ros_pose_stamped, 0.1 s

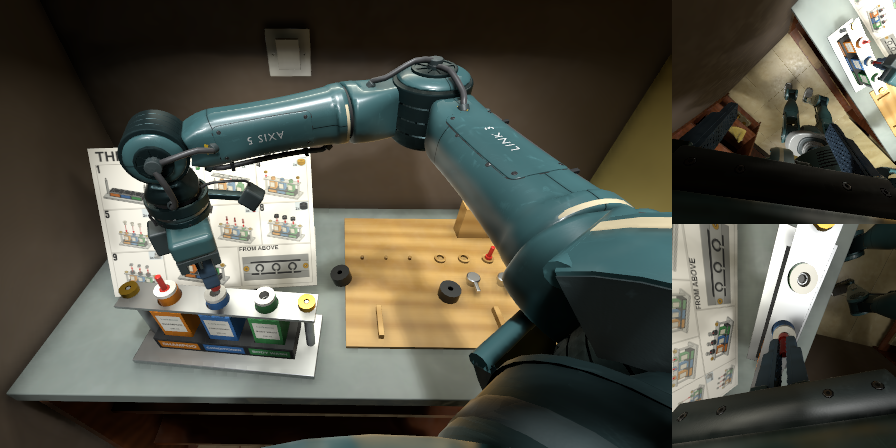R 448 -68 187, 1 0 -100, -99 15 -1, 8. L 331 253 542, 0 0 -100, 0 -100 0, 110. Base. Head -35 41. Camera 98 -48 550, 61 -43 -66, -58 -82 0
right_pose: {position: {x: 0.4478, y: -0.0679, z: 0.1869}, orientation: {x: -0.650, y: 0.760, z: -0.002, w: 0.003}}
right_gripper: {position: 0.0077}
left_pose: {position: {x: 0.3310, y: 0.2531, z: 0.5421}, orientation: {x: 1.000, y: 0.000, z: 0.000, w: 0.000}}
left_gripper: {position: 0.1100}
base: {forward: 0.0000, left: 0.0000, turn_left: 0.000}
head: {pan: -0.614, tilt: 0.721}

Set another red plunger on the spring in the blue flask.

right_pose: {position: {x: 0.4484, y: -0.0642, z: 0.1832}, orientation: {x: -0.650, y: 0.760, z: -0.002, w: 0.003}}
right_gripper: {position: 0.0067}
base: {forward: -0.0002, left: -0.0001, turn_left: 0.000}
head: {pan: -0.611, tilt: 0.720}
